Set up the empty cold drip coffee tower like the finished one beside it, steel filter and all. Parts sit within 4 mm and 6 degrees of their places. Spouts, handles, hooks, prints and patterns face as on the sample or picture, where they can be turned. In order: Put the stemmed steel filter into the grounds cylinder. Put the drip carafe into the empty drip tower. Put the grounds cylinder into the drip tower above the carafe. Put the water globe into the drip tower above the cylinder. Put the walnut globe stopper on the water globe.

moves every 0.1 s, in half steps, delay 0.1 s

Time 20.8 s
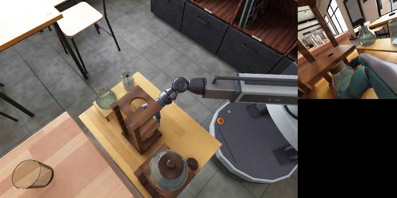C562 R491678314480544413403503523063t516505623i523584623m506583623r492529564l483531556e554658351

R484500494
Rt501520498i500489500
R500500500
hold
hold
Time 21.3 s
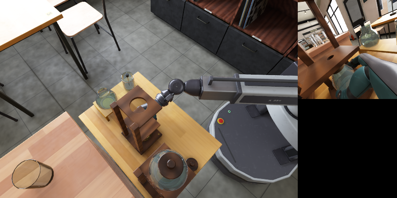C562 R488678312480544413403502524063t516505623i524584623m506583623r492529564l483531556e550658349

R500502500501500501500
R500506500
R500510500501500501500
R499510501
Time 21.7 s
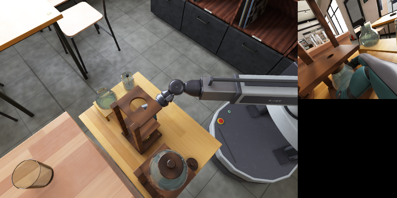C562 R488680312479545413403501524063t516505623i524584623m506583623r492529564l483531556e551659349

R499506501
hold
hold
R500502500t500515498i499492500m500494499
R500504500t500505500i500497500m500498500r500500499
